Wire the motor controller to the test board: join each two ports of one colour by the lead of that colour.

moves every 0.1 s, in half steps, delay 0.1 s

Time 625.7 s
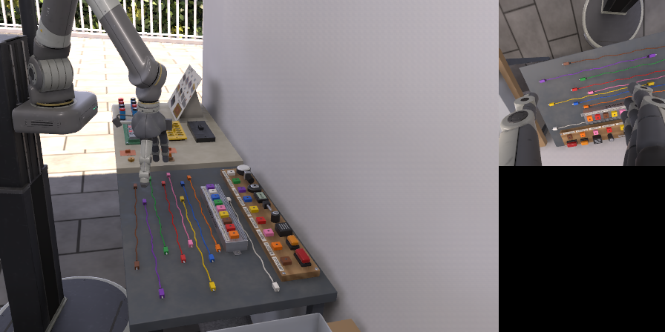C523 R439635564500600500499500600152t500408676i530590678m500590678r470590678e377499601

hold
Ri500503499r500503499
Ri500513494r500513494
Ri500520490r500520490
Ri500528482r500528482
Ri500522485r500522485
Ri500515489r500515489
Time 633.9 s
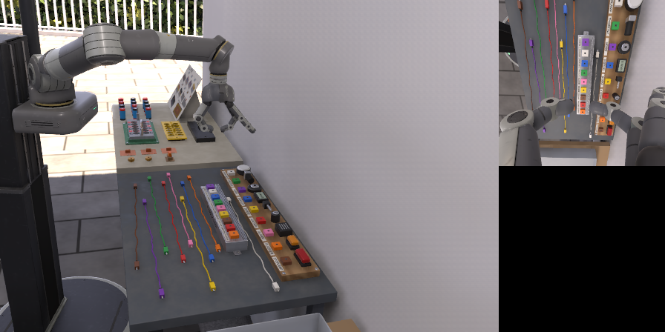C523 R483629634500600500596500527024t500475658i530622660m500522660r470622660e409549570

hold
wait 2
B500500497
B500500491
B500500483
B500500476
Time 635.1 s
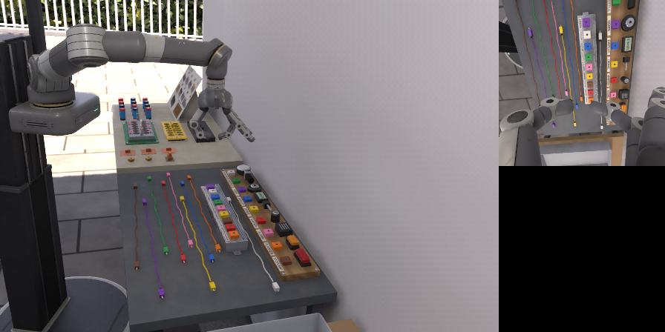C523 R482629612500600500599500513024t500475658i530622660m500522660r470622660e399549559

B500500440
B500500435
R498500498 B500500430
B500500427
B500500424
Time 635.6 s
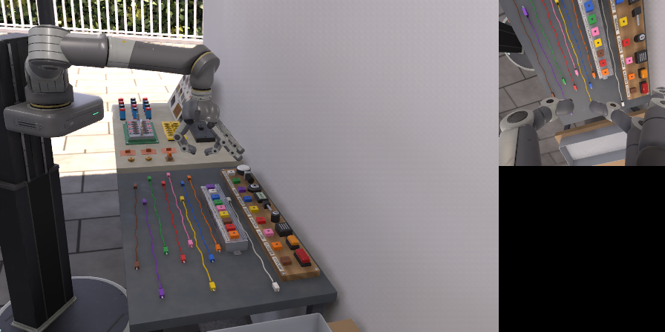C523 R473629576500600500599500489024t500475658i530622660m500522660r470622660e379549544

R500498500 B500500422
B500500420
B500500420
B500500419
B500500419
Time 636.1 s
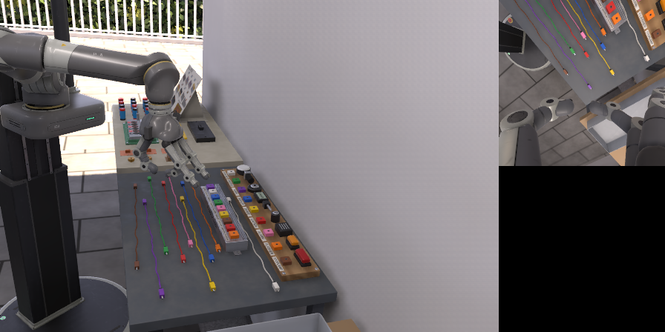C523 R449629534500600500592500460024t500475658i530622660m500522660r470622660e350549533

B500500420
B500500422
B500500424
B500500427
B500500430
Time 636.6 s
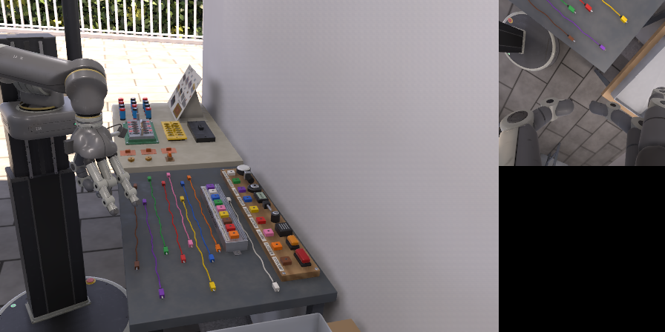C523 R413629502500600500575500434024t500475658i530622660m500522660r470622660e319549531

B500500435
B500500440
R502500502 B500500444
B500500450
B500500456
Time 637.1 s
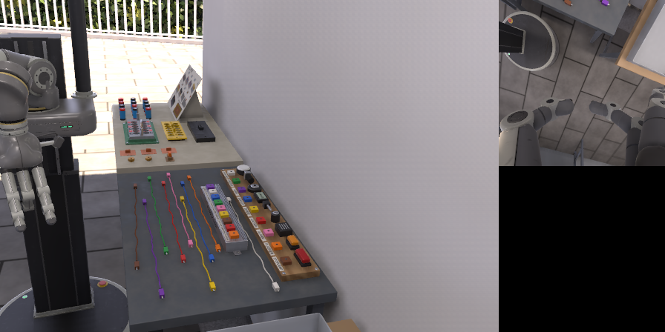C523 R379629485500600500556500417024t500475658i530622660m500522660r470622660e294549536

B500500463
B500500469
R502500500 B500500476
B500500484
R504500502 B500500491
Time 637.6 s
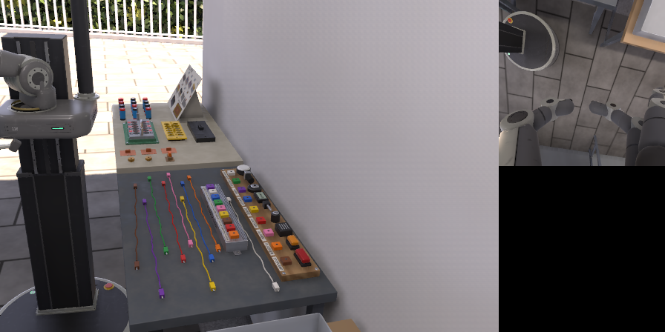C523 R358629480500600500544500410024t500475658i530622660m500522660r470622660e281549542

B502500496
B509500496
B521500491
R499502494502500500500 B534500486
B544499481
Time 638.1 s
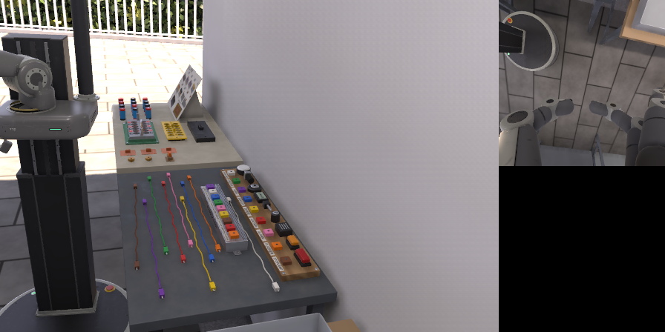C523 R355628476500600499542499409024t500475658i530622660m500522660r470622660e280549539

B552499477
R496500500 B558499475
B561498474
B562498472
B560498475
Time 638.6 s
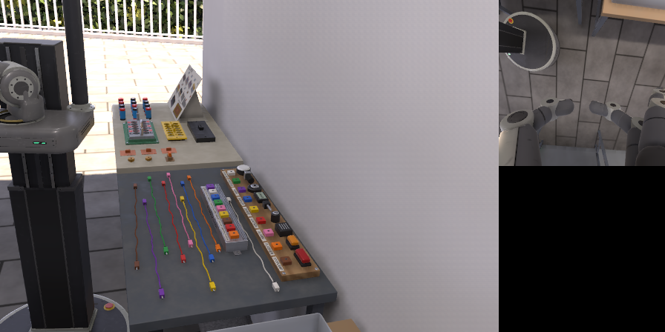C523 R344629444500600500533500406024t500475658i530622660m500522660r470622660e276549514

B556499477
B549499480
B540499482
R500498502 B529499487
R502498504 B517500494
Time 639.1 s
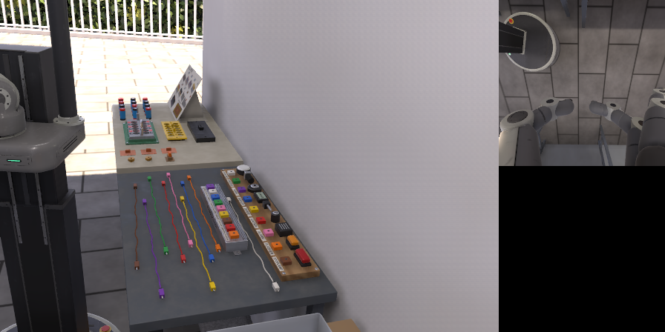C523 R331629414500600500525500403024t500475658i530622660m500522660r470622660e269549490

hold
B500500504
B499500511
B500500519
B501500526
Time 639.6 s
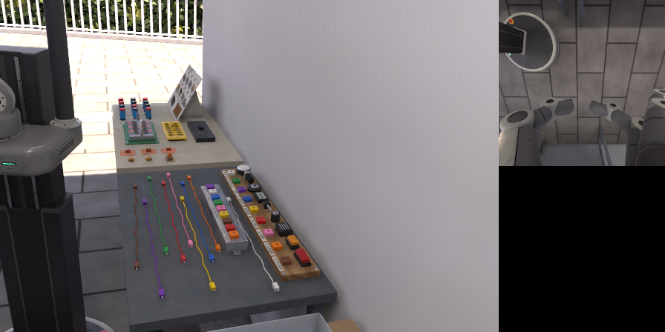C523 R332628410500600500525500403024t500475658i530622660m500522660r470622660e270549486

B500500534
B500500540
R502500502 B500500546
R502500500 B500500552
R502500500 B500500558
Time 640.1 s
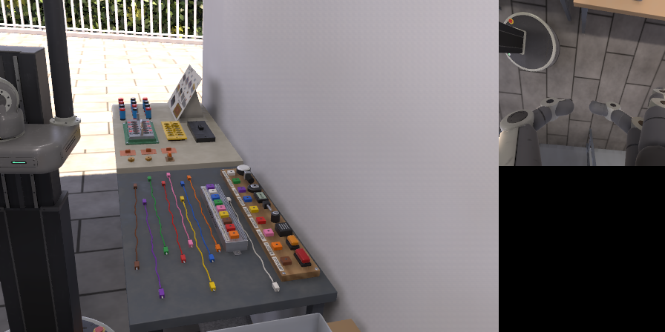C523 R354629411500600500538500408024t500475658i530622660m500522660r470622660e281549477

B500500562
B500500567
B500500571
R502500500 B500500574
B500500577
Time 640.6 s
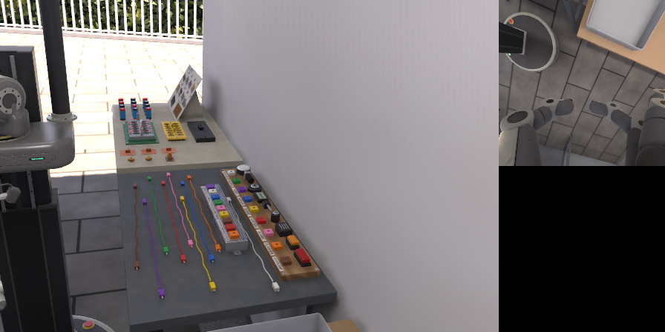C523 R391629421500600500560500420024t500475658i530622660m500522660r470622660e305549467

B500500579
B500500581
B500500581
B500500582
B500500581
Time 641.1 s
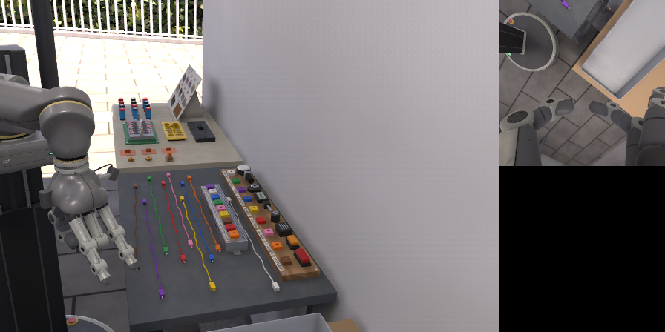C523 R433629446500600500582500442024t500475658i530622660m500522660r470622659e336549463

B500500580
B500500578
B500500575
B500500572
B500500568
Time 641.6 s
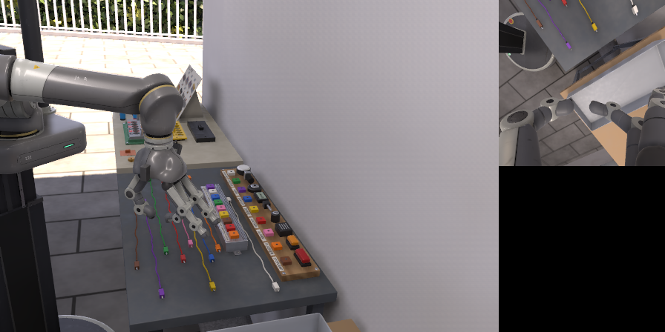C523 R464629482500600500595500470024t500475658i530622660m500522660r470622660e367549469

B500500564
B500500559
B500500554
B500500548
R498500498 B500500542
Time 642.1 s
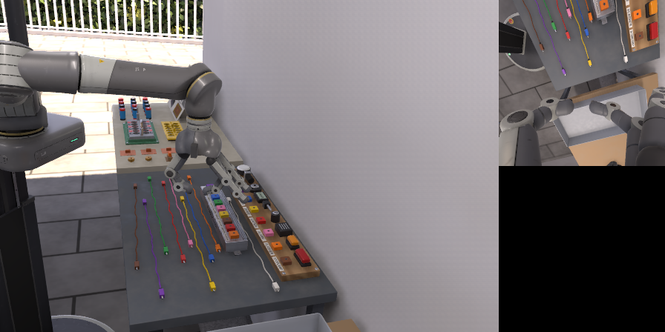C523 R481629516500600500600500494024t500475658i530622660m500522660r470622660e389549480

B500500535
B500500529
B500500522
R500500498 B500500514
B500500507
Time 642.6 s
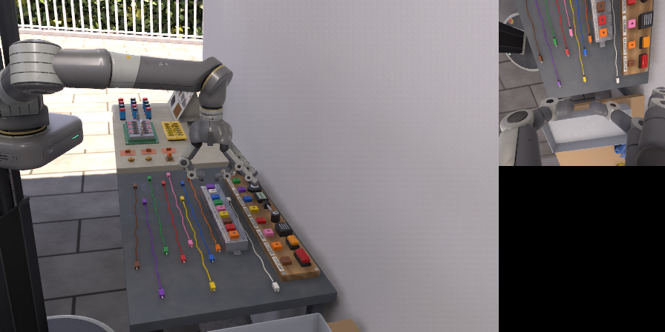C523 R486629535500600500600500507024t500475658i530622660m500522660r470622660e400549487

hold
hold
hold
R500504500
R500514500e500512500
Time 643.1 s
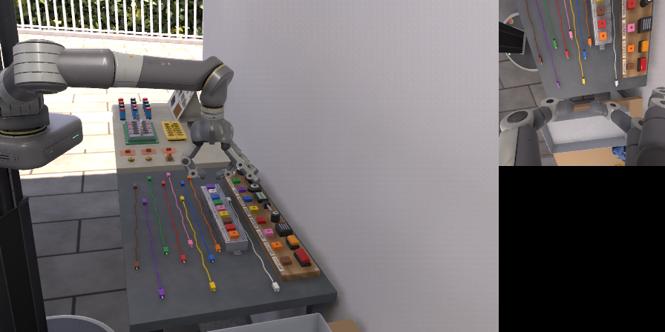C523 R486629537500600500600500508024t500475658i530622660m500522660r470622660e400549488

R500526500e500526500
R500536500e500536500
R500546500e502542500
R500546500e502542500
R500540500e500540500
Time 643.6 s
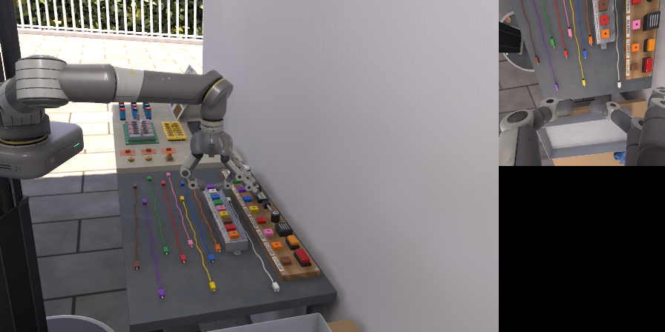C523 R486639536500600500600500508024t500475658i530622660m500522660r470622660e401557488

R500540502e500540500
R498538500e500538500
R500536502e500538500
R500538502e500540500
R500538500e500540500
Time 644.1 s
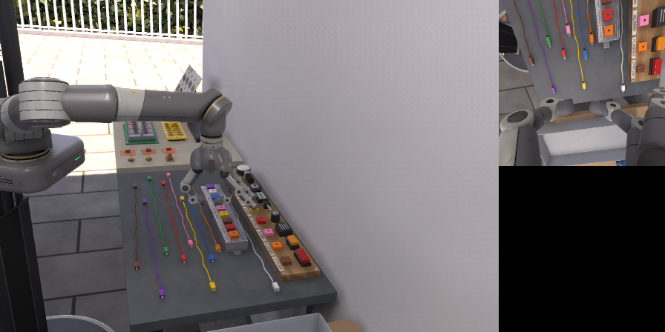C523 R486650537500600500600500508024t500475658i530622660m500522660r470622660e401568488

R500538500e500538500
R500536500e500536500
R500534500e500534500
R500534500e500534500
R500534500e500534500
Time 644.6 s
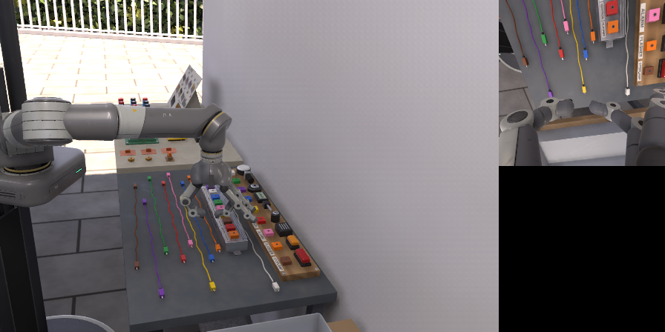C523 R486660537500600500600500508024t500475658i530622660m500522660r470622660e401578488

R500532500e500534500
R500526500e498530502
R498514500e498520502
hold
R500500498
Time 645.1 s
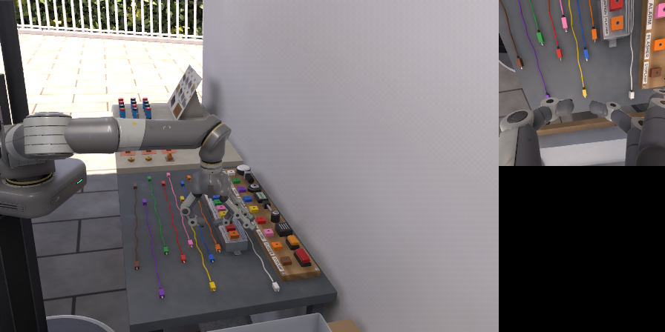C523 R486667537500600500600500508024t500475658i530622660m500522660r470622660e400587488

hold
hold
hold
R518504496
R539508492
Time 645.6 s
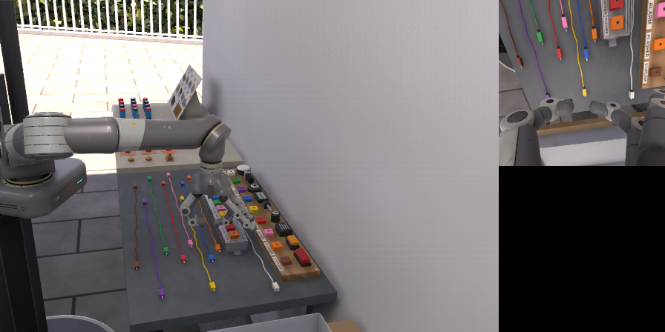C523 R486667536500600500600500508024t500475658i530622660m500522660r470622660e400587488

R561518490
R577528486
R593544483
R602556480e571568545
R601560482e572572553
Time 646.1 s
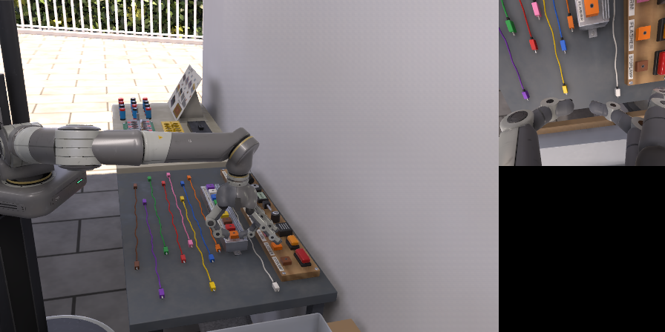C523 R507675532499600501600501508024t500475658i530622660m500522660r470622660e414595495

R595556484e564566560
R585550485498502496500
R573544485
R565540487
R547546491
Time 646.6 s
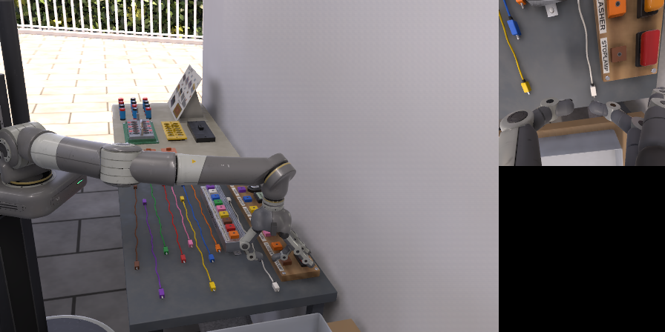C523 R530689528499600501600501507024t500475658i530622660m500522660r470622660e432613514

R528552495
R514544497
R506532497
R502518500
hold
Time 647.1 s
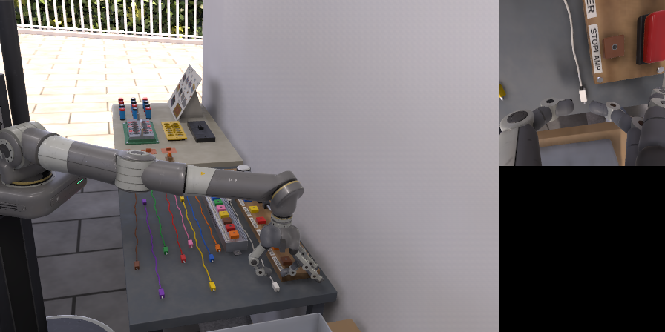C523 R536700527499600500600501507024t500475658i530622660m500522660r470622660e438622524

hold
hold
R503512506500502500500
R503524510502506500500
R501536510502508500500
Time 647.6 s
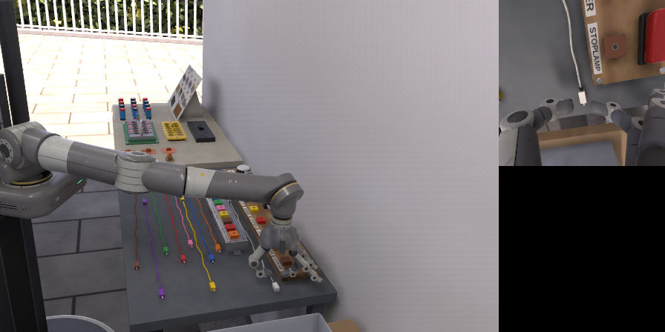C523 R536702527500600500600500506024t500475658i530622660m500522660r470622660e438623525

R500540504500508500500
R500534502
R500524500
R500518500
R500514500500500498500
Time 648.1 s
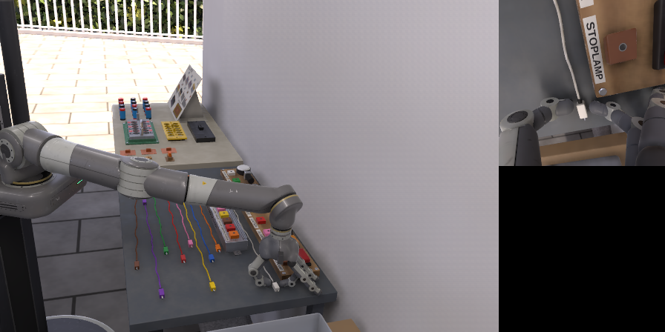C523 R536711528500600500600500501024t500475658i530622660m500522660r470622660e439628527

R500512500
R500510502
hold
Rm500501501
R500510502t500504501i500503497m500497501r500503497
Rm500496501
Rt500504501
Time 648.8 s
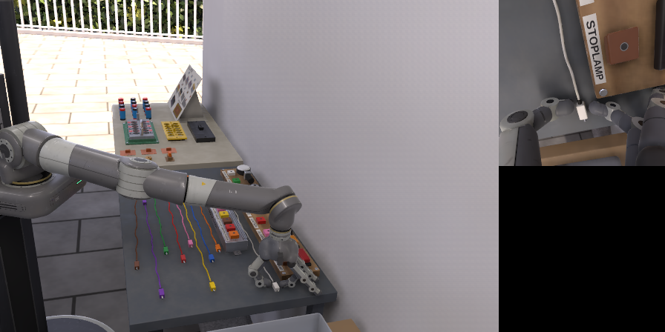C523 R536711528501600500600499501021t500476657i530622660m500521659r470622660e439628526

Rt500503501m500496501
Rt500503501m500496501
Rm500496501
Rt500503501m500495501
Rt500499500i500503497m500498499r500503497
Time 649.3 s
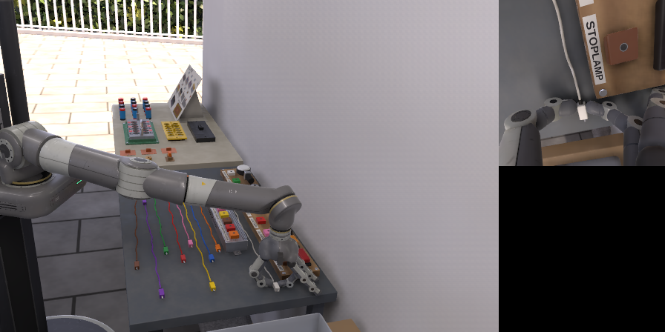C523 R537711528501600500600499501012t500480657i530621660m500516660r470621660e438628526

Rt500501499i500500499m500496498r500500499
R500512500t500503498i500496503m500494496r500496503
Ri500493506r500493506
Rt500504499i500492506m500494498r500492506
R496510498i500492506r500492506
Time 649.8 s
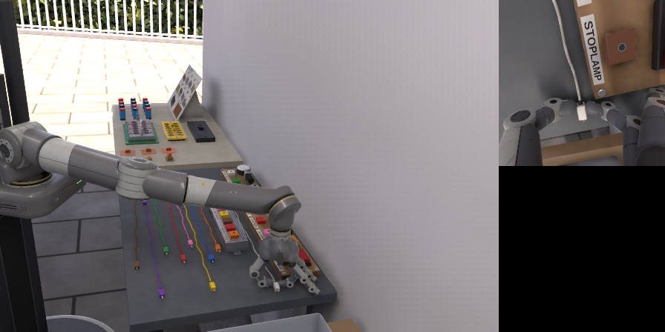C523 R537711529502600500600498501011t500481656i530618663m500514659r470618663e438628526

Ri500491506r500491507
R496508498m500493497r500492506
R496502498r500492506
R494496499t500504499i500492505r500492506
R494490499i500492505
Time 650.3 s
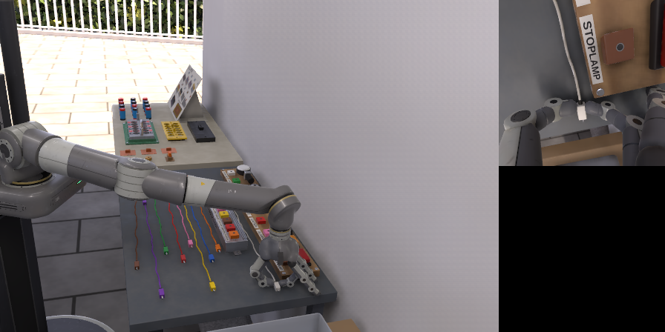C523 R537711528503600500600497501010t500481657i530614666m500514659r470614666e438627524

R494484501i500492505
R496472500i500492505
R498462500i500492505
R500464500500500502500i500492504
R500474502
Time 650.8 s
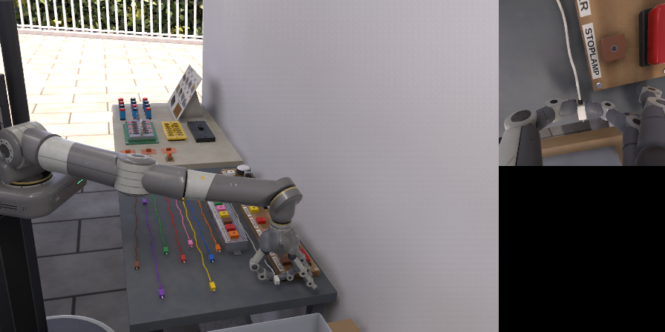C523 R537704528501600500600499501010t500481657i530602673m500514659r470608670e438624524

R500488502
Ri500496502
hold
R498500500
hold
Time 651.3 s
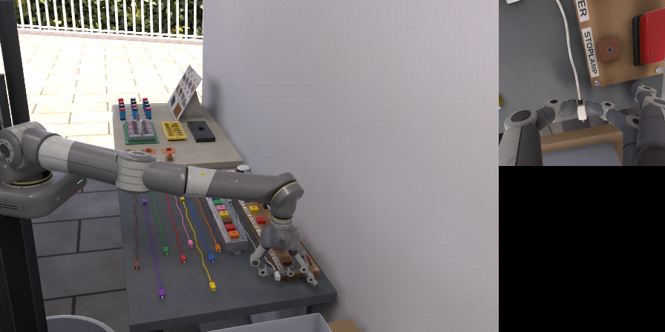C523 R537701529500600500600500501010t500481657i530595676m500514659r470608670e438623525

hold
hold
R498482504
R497460510
R491440527
R484426544502502500500
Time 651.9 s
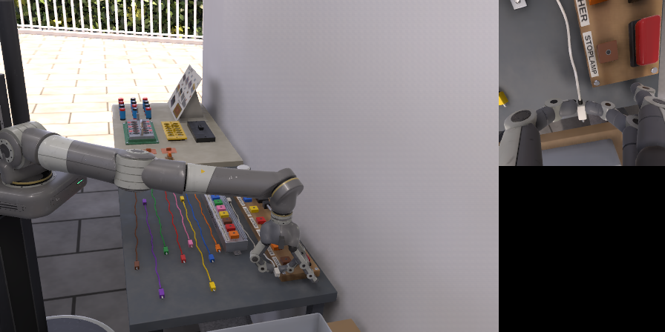C523 R536697529500600500600500501010t500481657i530594677m500514659r470608670e438620524

R480414560502504500500
R475408573504508502500
R474408583504510502500
R472412585506512501500
R471412587508514501500
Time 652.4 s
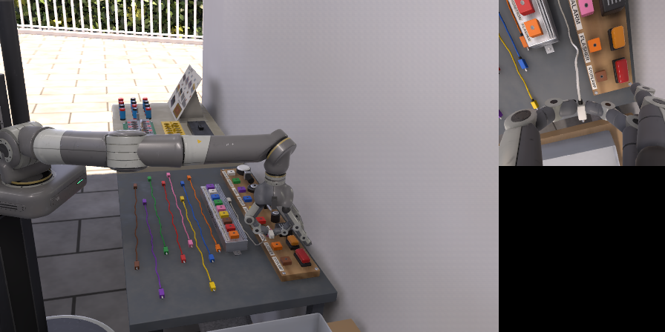C523 R531674547501600502600499496010t500481657i530594677m500514659r470608670e434604520

R473414587508516501500
R473416589510518501500
R471416591510520499500
R471414589510522499500e488452519
R471414591510522499500
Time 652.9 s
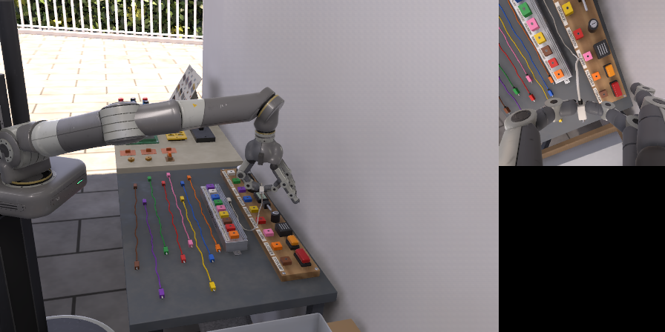C523 R523650572503600509598499479010t500481657i530594677m500514659r470608670e431587525

R471416591512520499500e492464523
R471416587512522499500e492468521
R470416585510522497500e492468525
R471416589510522497500e495470531
R469416590510522497500e491466533
